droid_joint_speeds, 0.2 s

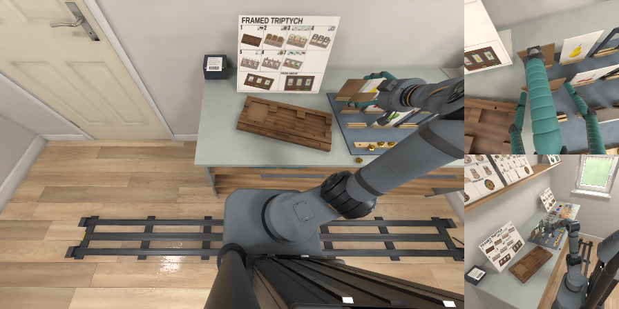R joints 69 -22 12 114 58 44 -142, 551 -363 100, 76 2 -65, 35 -86 39, 113. Torso joints 550. Base. Camera 4 170 565, 47 1 -89, 3 -100 0

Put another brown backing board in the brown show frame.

[-0.03, 0.00, 0.07, -0.02, 0.08, -0.05, -0.05, 0.12, 0.000, 0.000, 0.000, 0.00]
